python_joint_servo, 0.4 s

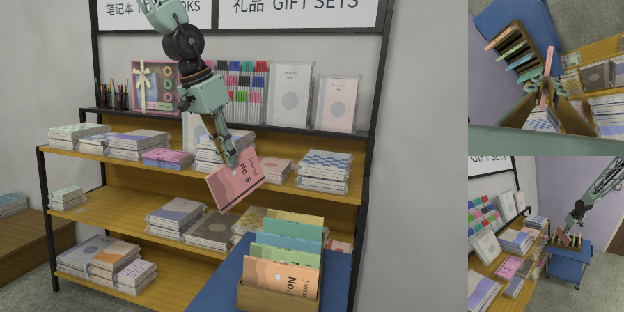R joints -10 31 115 -4 10 -5, 827 130 338, 40 6 -91, -31 95 -8, 12. Torso joints 153. Base. Camera 542 -752 590, 31 91 -26, 95 -31 4
arm.servo_j([-0.167, 0.541, 2.013, -0.071, 0.171, -0.095])
arm.gripper.move(0.012)
torso.move(0.153)
base.move(0.000, 0.000, 0.000)

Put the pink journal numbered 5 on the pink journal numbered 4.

arm.servo_j([-0.283, 0.475, 2.218, 0.034, -0.135, -0.562])
arm.gripper.move(0.000)
base.move(0.000, 0.000, -0.001)
